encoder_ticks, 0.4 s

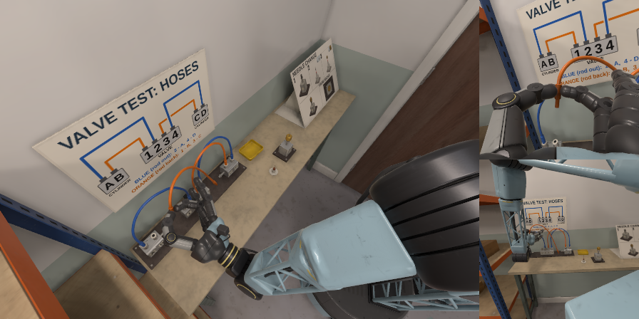R joints -35 63 -6 101 49 -92 100, 858 243 276, 92 -28 28, -19 -93 -30, 4, tips 0 -15 159, 30 102 173, 0 12 160, -30 102 173. Torso joints 619. Camera 624 401 831, 16 -55 -82, -96 -30 1
1647,2764,1980,3201,2604,1001,3183,4,0,-15,159,30,102,173,0,12,160,-30,102,173,619

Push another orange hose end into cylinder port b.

1647,2829,1982,3096,2614,1149,3015,0,0,3,146,30,98,174,0,-15,141,-30,98,174,619
